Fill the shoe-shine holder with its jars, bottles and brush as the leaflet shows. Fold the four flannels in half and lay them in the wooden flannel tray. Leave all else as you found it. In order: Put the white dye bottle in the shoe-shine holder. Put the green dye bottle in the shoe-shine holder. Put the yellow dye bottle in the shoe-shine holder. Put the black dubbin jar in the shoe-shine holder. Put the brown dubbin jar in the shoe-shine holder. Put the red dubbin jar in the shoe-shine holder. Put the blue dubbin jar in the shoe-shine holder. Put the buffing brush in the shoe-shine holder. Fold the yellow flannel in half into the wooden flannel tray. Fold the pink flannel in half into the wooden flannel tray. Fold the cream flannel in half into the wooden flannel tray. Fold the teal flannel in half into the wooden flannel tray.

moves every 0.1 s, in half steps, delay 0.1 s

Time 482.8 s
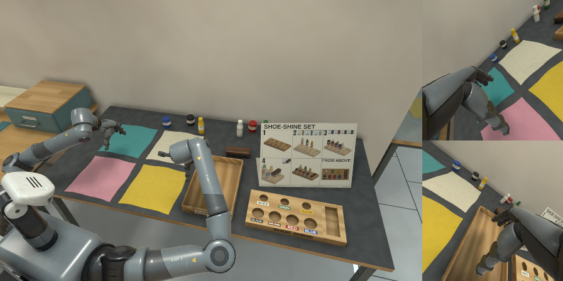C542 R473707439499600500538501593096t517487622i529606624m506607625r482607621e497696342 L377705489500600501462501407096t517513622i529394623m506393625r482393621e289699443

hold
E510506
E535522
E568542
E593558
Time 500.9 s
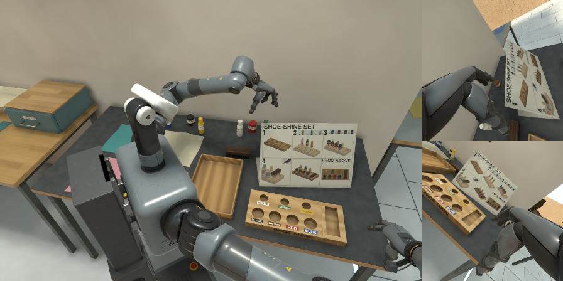C542 R624709352501598518508482598096t517487622i529606623m506607625r482607621e544650293 L548661483500600500411501454096t517513622i529394623m506393625r487448604e452656505

hold
Lr500501493
L499500501t500499500i500501500m500501500r500500495
L492504514t500496501m500502500
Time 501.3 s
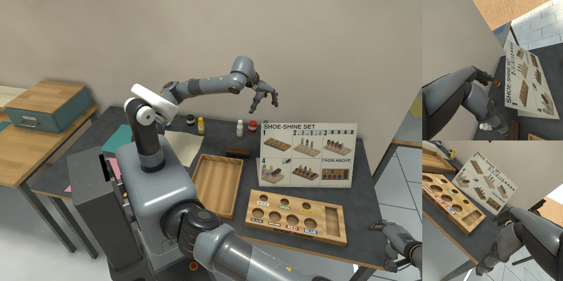C542 R624709352501598518508482598096t517487622i529606623m506607625r482607621e544650293 L548661483500600500411501454096t517513622i529394623m506393625r487461570e452656505

L483510534500498500500t500498501m500501500r500499498
L473518552500496500500t500497501i500502501m500503500
L468526567500494500500t500497501i500504501m500502500
L466530568500494500500m500501500
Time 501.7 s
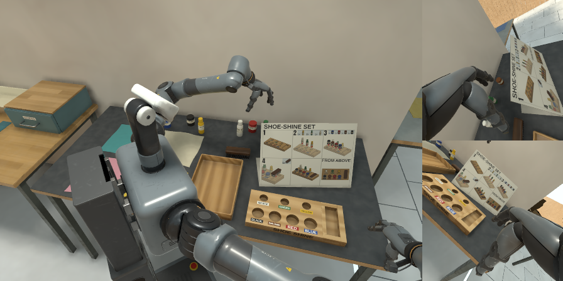C542 R624709352501598518508482598096t517487622i529606623m506607625r482607621e544650293 L544664491501600500412501452096t517510623i529396624m506395625r487460567e446656506

L469532568500494500500t500492502i500506501m500503500r500500499
L472534565500494500500t500497500i500502500m500504500r500501500
L473538564499494501500t500494502i500503501r500500499
L475540560500494500500t500504499i500500499m500501500r500500501
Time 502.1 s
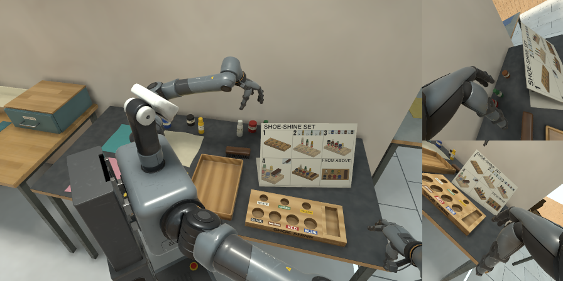C542 R624709352501598518508482598096t517487622i529606623m506607625r482607621e544650293 L537671506501600500414501449088t517505624i528402625m506399624r487460567e433657506

L479542558500494500500t500500499i500504500m500505500
L482542555500494500500t500501499m500505500e467498499
L486544554500494500500t500497499i500505500m500505500e473496499
L489546551501494501500t500496500m500505500
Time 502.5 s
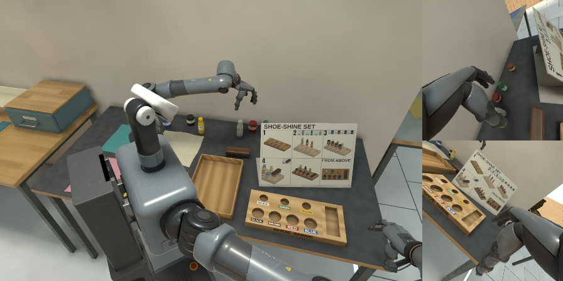C542 R624709352501598518508482598096t517487622i529606623m506607625r482607621e544650293 L533680518500600500417500445084t517504624i528405625m506404624r487460567e425657506

L490548550500494500500t500495500i500504500m500505500
L493550547500494500500t500494500i500503500m500505500
L495554545500494500500i500504500m500505500
L495558542500494500500t500495500i500504500m500505500
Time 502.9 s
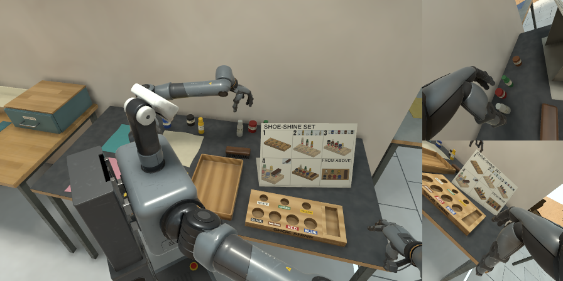C542 R624709352501598518508482598096t517487622i529606623m506607625r482607621e544650293 L531691529500600500419500441072t517498624i528410625m506409624r487460567e422658505

L496562541500494500500t500495500i500502500m500503500r500500499
L497564540501494499500t500483500i499507500m500508499r500500497
L499566538501494499500t499497500i500503500m500503500r500500499
L499566533t499497500i500504500m500504500
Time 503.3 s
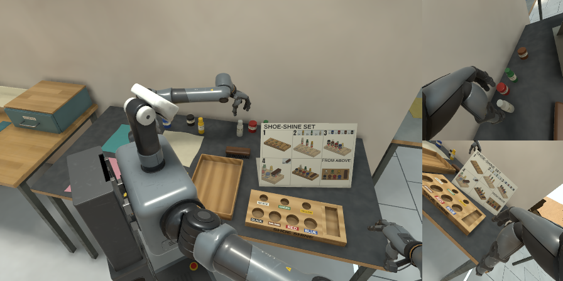C542 R624709352501598518508482598096t517487622i529606623m506607625r482607621e544650293 L530704538500600500422500438056t517488624i527415625m506416624r487460566e422663505

L502560530500496500500t500498500i500502500m500503501
L503550523t500501500i500501500m500501500r500500501
L503536514501498499500t500497500i500502500m500502500
L501520507501498499500t500501500m500501500
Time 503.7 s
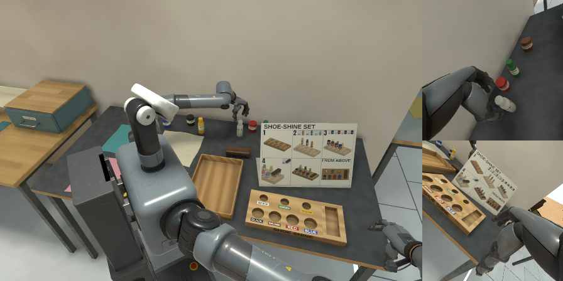C542 R624709352501598518508482598096t517487622i529606623m506607625r482607621e544650293 L531716544500600500423500436053t517487624i527417625m506419625r487460566e424669504

Lm500501500
hold
Lm500499500
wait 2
L501512504
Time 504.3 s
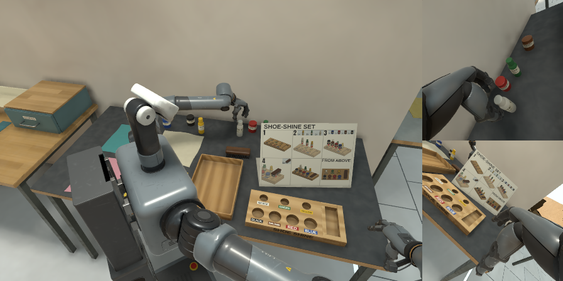C542 R624709352501598518508482598096t517487622i529606623m506607625r482607621e544650293 L531718544500600500424500435052t517487624i527419625m506419625r487460567e424671504

L501528507t500498500i500503500m500503500
L500536506t500497500i500501500m500502500
L500536503t500493499i500503499m500503499r500500498
L500526500t500496500i500504500m500503500r500500501
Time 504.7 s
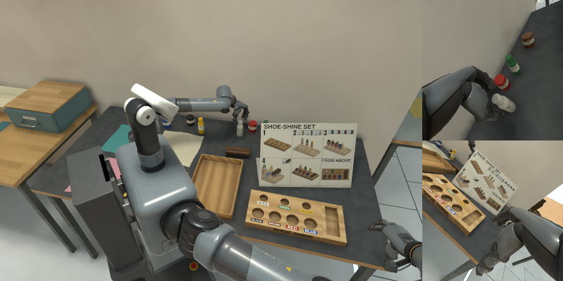C542 R624709352501598518508482598096t517487622i529606623m506607625r482607621e544650293 L531723546500600500424500435050t517486624i527420625m506420625r487460567e425673504

L499516499t500497500i500503500r500500499
L499508499t500500501r500500501
Lt500497500i500501500
Lt500501500
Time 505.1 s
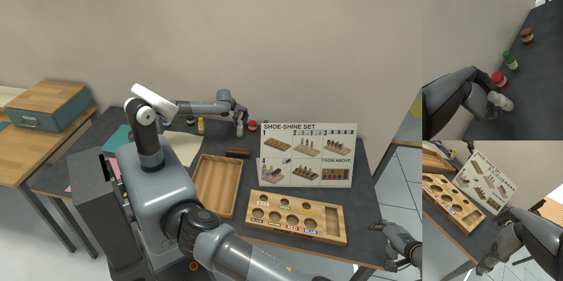C542 R624709352501598518508482598096t517487622i529606623m506607625r482607621e544650293 L531727545500600500424500436042t517482624i526423625m506423624r487460566e425675503

Lt500498500i500503500m500503500
Lt500495500i500505500m500505500
Lt500495500m500505500
Lt500495500i500505500m500505500
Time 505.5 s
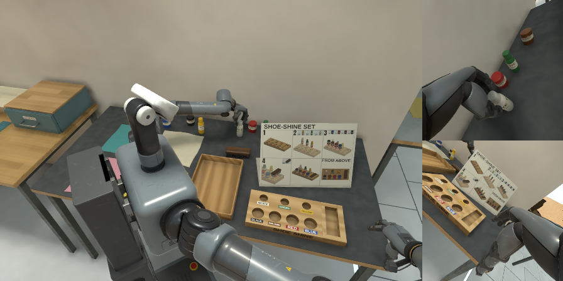C542 R624709352501598518508482598096t517487622i529606623m506607625r482607621e544650293 L531727545500600500424500436036t517479624i526427625m506427624r487460567e425675503

Lt500495500i500505500m500505500
Lt500495500i500505500m500505500
Lt500495500i500505500m500505500
Lt500495500i500505500m500505500
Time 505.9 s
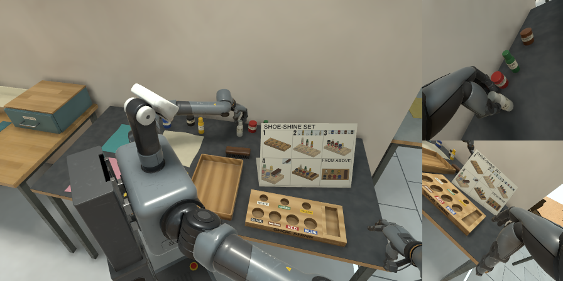C542 R624709352501598518508482598096t517487622i529606623m506607625r482607621e544650293 L531727545500600500424500436024t517473624i525432625m506433625r487460567e425675503

Lt500495500i500505500m500505500
Lt500500499i500501500m500505500
Lt500494498i500502499m500501499
Lt501489497i500504498m500503498r500500497
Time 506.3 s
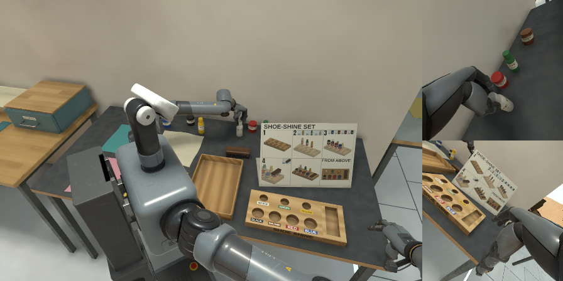C542 R624709352501598518508482598096t517487622i529606623m506607625r482607621e544650293 L531727545500600500424500436020t517472624i525435625m506437625r487460567e425675503

Lt501486497i500505499m500503498
Lt501490498r500500497
Lr500500497
Lm500505498r500500497
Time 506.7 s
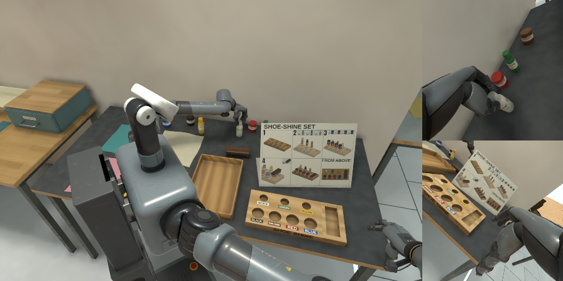C542 R624709352501598518508482598096t517487622i529606623m506607625r482607621e544650293 L531727545500600500424500436018t517470624i525435625m506435625r487460564e425675503

Li500506498r500500497
L500496500t501490497r500500497
L500478500
L500456497r500499497
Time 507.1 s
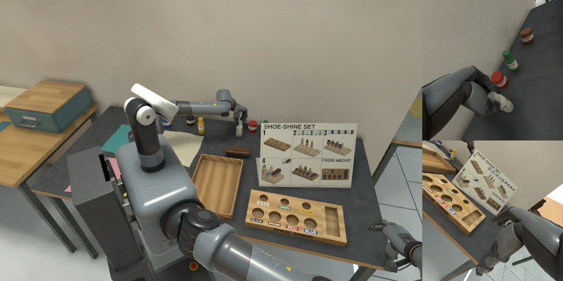C542 R624709352501598518508482598096t517487622i529606623m506607625r482607621e544650293 L531727545500600500424500435018t517470624i525435625m506436624r487460560e425675503

L497446492t501489497
L493446482i499506498m500505498e489466506
L486452460t501488497i499507498m500506498r500499499
L480462438
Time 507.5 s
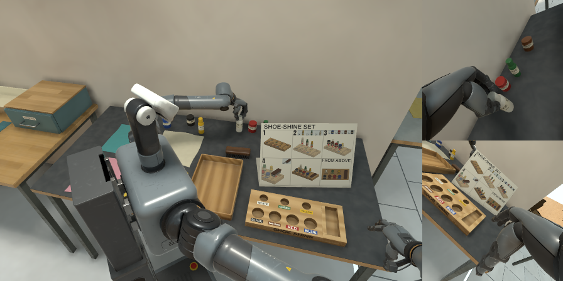C542 R624709352501598518508482598096t517487622i529606623m506607625r482607621e544650293 L530716543501600500424500435018t517470623i525435624m506436624r487459557e423670504

L477474424r500499499
L476482420r500499499
L476490422
L478498425499500501500
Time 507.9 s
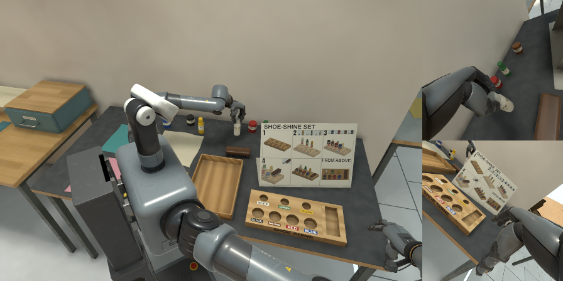C542 R624709352501598518508482598096t517487622i529606623m506607625r482607621e544650293 L525711526501600501424501435018t517470623i525435624m506436624r486457556e415663504

L483500427
L484500425
L483500424
L483500424
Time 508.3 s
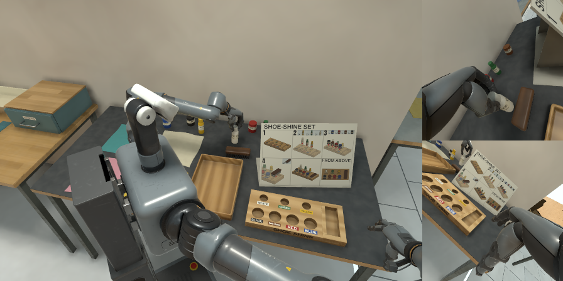C542 R624709352501598518508482598096t517487622i529606623m506607625r482607621e544650293 L521711510500600500424500435018t517470624i525435624m506436624r486457556e411659503

L486498427
L487498428
L490500428
L494500429
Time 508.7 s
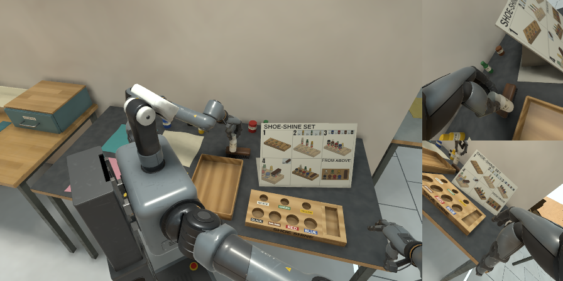C542 R624709352501598518508482598096t517487622i529606623m506607625r482607621e544650293 L518711494500600500424501435018t517470624i525435624m506436624r486457556e410659502

L501500439500502500500e527606493
L504498453e532674470
L503500463e542684446
L504500465e551650435
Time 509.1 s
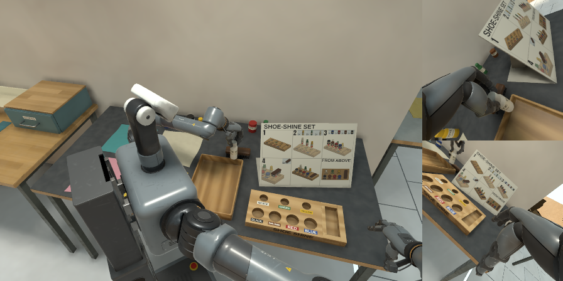C542 R624709352501598518508482598096t517487622i529606623m506607625r482607621e544650293 L518711482501600500423500436018t517470624i525435624m506436624r486457556e415680500

R500500500 L510502448501498501500e563616436
L517502429e569578450
L522502424500500500500e568542471
L525502426
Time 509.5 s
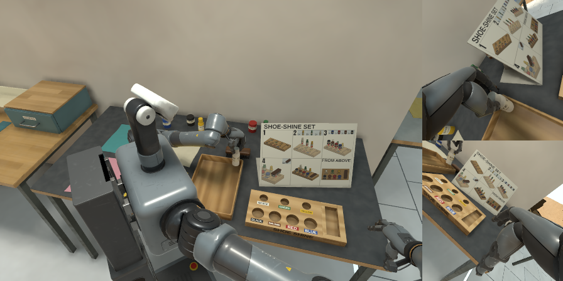C542 R624709352501598518508482598096t517487622i529606623m506607625r482607621e544650293 L521711469500600500424500435018t517470624i525435624m506436624r486457556e427706487

L525504429
L527504431
L531502432
L535500433
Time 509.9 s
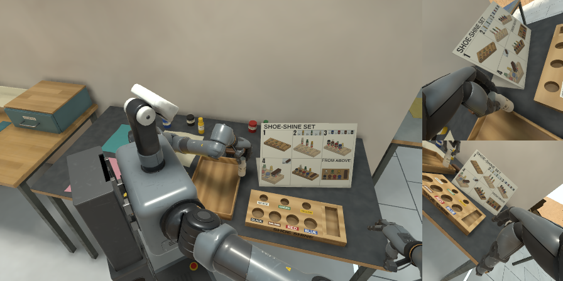C542 R624709352501598518508482598096t517487622i529606623m506607625r482607621e544650293 L527712454500600500424500435018t517470624i525435624m506436624r486457556e442710484

L539502432e572486490
L542504435e575462507
L544504439e574458505
L544506442e569468493
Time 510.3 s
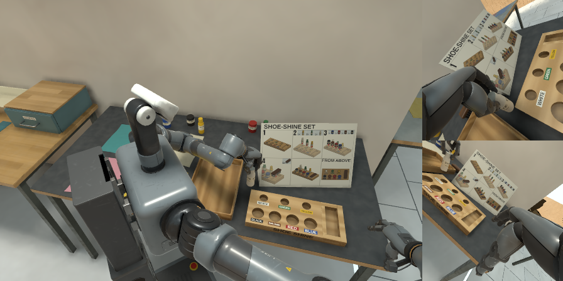C542 R624709352501598518508482598096t517487622i529606623m506607625r482607621e544650293 L536713440500600501424501435018t517470624i525435624m506436624r486457556e458707481

L544508447e558482479
L541510456e544492473
L532512470
L523512480t502488496
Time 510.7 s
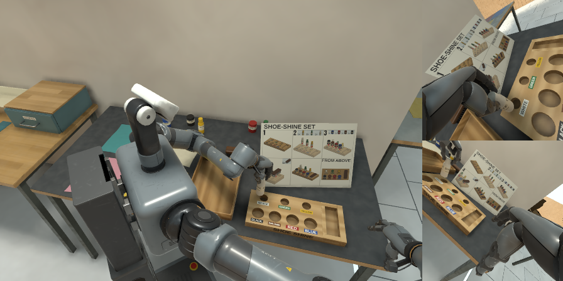C542 R624709352501598518508482598096t517487622i529606623m506607625r482607621e544650293 L545715429500600500424500435018t517470624i525435624m506436624r486457556e470702478

L511508491
hold
L500498500
hold
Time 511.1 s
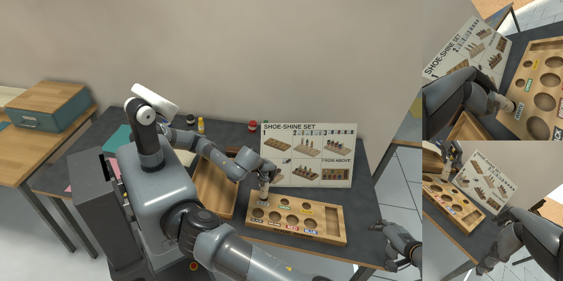C542 R624709352501598518508482598096t517487622i529606623m506607625r482607621e544650293 L547716427500600500424500435018t517470623i525435624m506436624r486457556e473702475

hold
L501506499501500499500
L504512499504500499500
L504514499
L501512499
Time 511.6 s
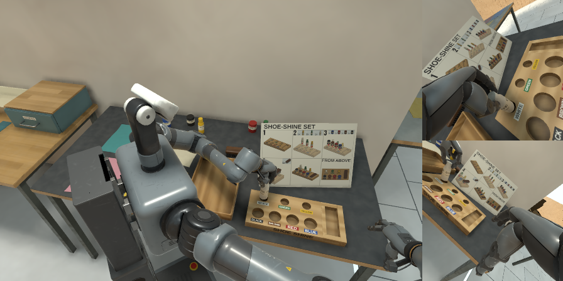C542 R624709352501598518508482598096t517487622i529606623m506607625r482607621e544650293 L548718427501600501424502435018t517470623i525435624m506436624r486457556e473702475

L500514500
L499514501
L499514501
L500514500
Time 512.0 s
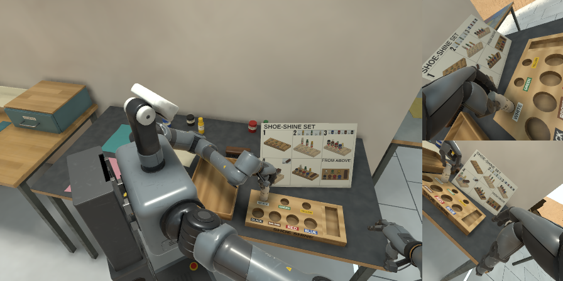C542 R624709352501598518508482598096t517487622i529606623m506607625r482607621e544650293 L548721427501600502424502435018t517470623i525435624m506436624r486457556e472703475

L500514500
L499514499
L499510499
L500508500
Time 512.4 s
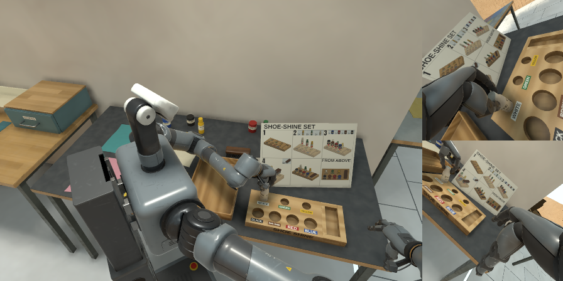C542 R624709352501598518508482598096t517487622i529606623m506607625r482607621e544650293 L548724427501600502424502435018t517470623i525435624m506436624r486457556e471704475

L500506500
hold
hold
Lt501491498i500505499m500505498
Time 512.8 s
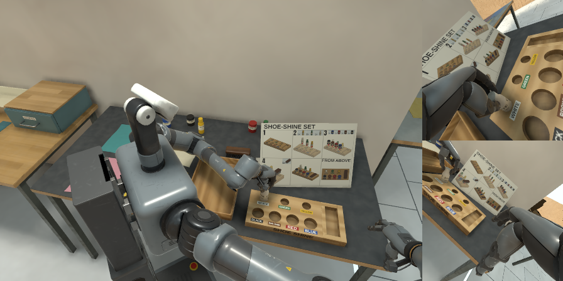C542 R624709352501598518508482598096t517487622i529606623m506607625r482607621e544650293 L548725427501600502424502435018t517470623i525435624m506436624r486457556e471704475

Lt500497499i500502499m500502499
Lt500501500i500499500m500499500
Lt500501500m500498500
Lt500501500i500498500m500498500
Lt500502500i500497500m500497500
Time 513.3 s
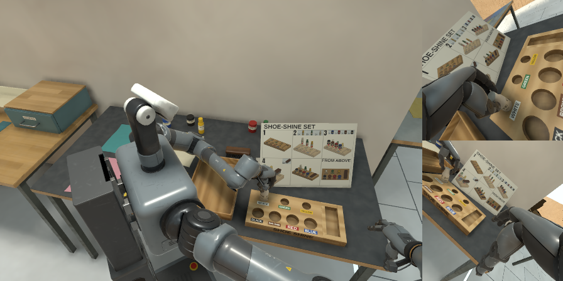C542 R624709352501598518508482598096t517487622i529606623m506607625r482607621e544650293 L548725427501600502424502435022t517472623i525434625m506434624r486457556e471704475

L500502500t500506500i501494500m500494500r500501502
Lt500511500i501490500m500489500r500501505
Lm500491500r500501506
Lr500501505
Lr500501505
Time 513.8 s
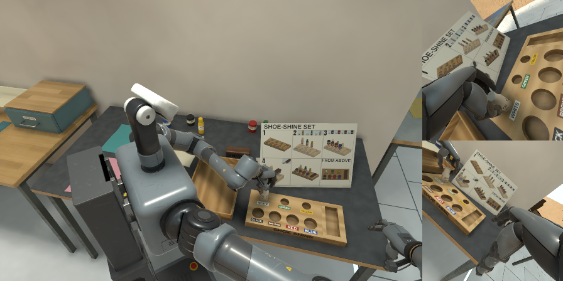C542 R624709352501598518508482598096t517487622i529606623m506607625r482607621e544650293 L548725427501600502424502435040t517481623i526425625m506425624r487458560e470704475

Lr500501504
Lr500501503
Lr500500502
Lr500500501
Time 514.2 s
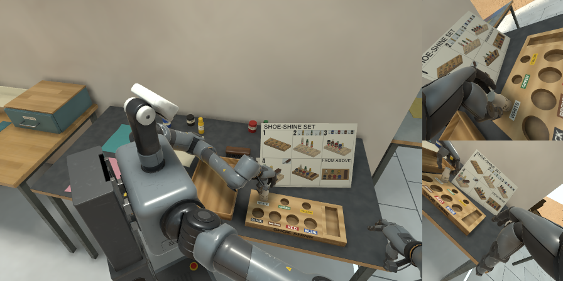C542 R624709352501598518508482598096t517487622i529606623m506607625r482607621e544650293 L548725427501600502424502435044t517483623i526423624m506423624r487460566e470704475

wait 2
L499476501
L499454501497500500500t500501500
L497446506e516486504
L490452513499500501500i500499500m500499500e509486511
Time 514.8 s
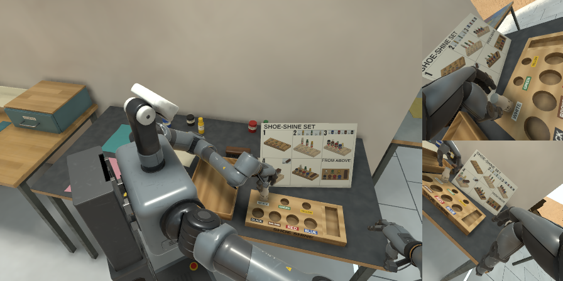C542 R624709352501598518508482598096t517487622i529606623m506607625r482607621e544650293 L548721427501600501424501435044t517483623i526423624m506423624r487460566e472703475

L472464534e482492524
L454474555t500501500e454498538
L447484565e437500544
L448490564m500499500
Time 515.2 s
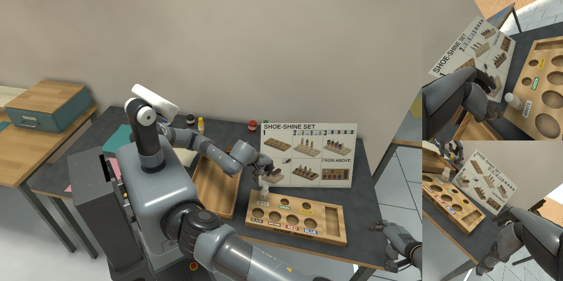C542 R624710351501598518508482598096t517487622i529606623m506607625r482607621e544650293 L542712434500600500424501435046t517484623i526422624m506422625r487460566e468702480

L452494562
L455498562t500501500i500499500
L458498562
L461498565
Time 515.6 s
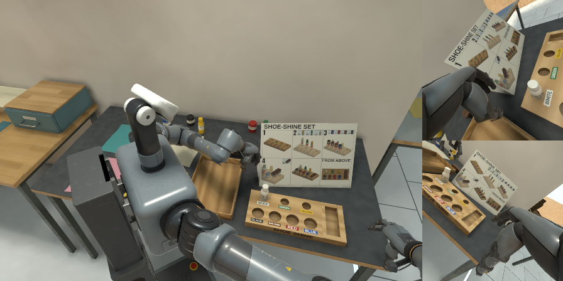C542 R624709352501598518508482598096t517487622i529606623m506607625r482607621e544650293 L531711448501600500424500435047t516485623i526422624m506421625r487460566e452701489

L466498568500502500500e424512503
L472498568500504500500e432538475
L476498569500506500500e436538471
L479498572501506501500t500501500i500499500m500499500e441514486
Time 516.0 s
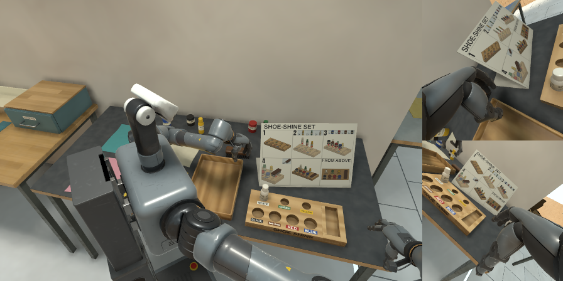C542 R624709352501598518508482598096t517487622i529606623m506607625r482607621e544650293 L524710462500600500423500437048t516485623i526421624m506421625r487460566e435704489

L482498575501506501500e443496500
L486498579501508499500
L490500578501508499500
L498500576500508500500i500499500
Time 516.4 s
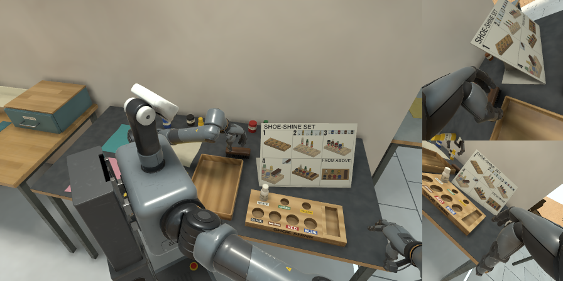C542 R624709352501598518508482598096t517487622i529606623m506607625r482607621e544650293 L520710479500600500419500441049t516486623i527421624m506420625r487460566e423705488

L506500574500508500500
L516500572501508499500
L523500571503508500500
L529500571501508501500t500501500m500499500
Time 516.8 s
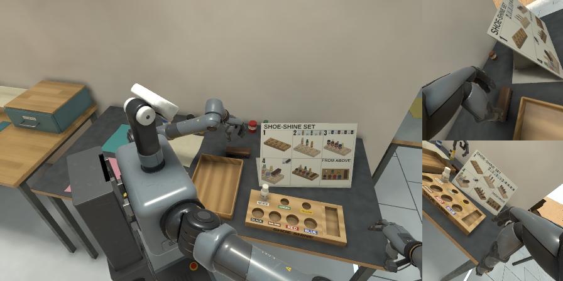C542 R624709352501598518508482598096t517487622i529606623m506607625r482607621e544650293 L521710495500600500416500446050t516486623i527420624m506420625r487460566e419703489

L534500571500508500500
L539500569501508499500
L540502568501508499500
L541502563500508500500i500499500
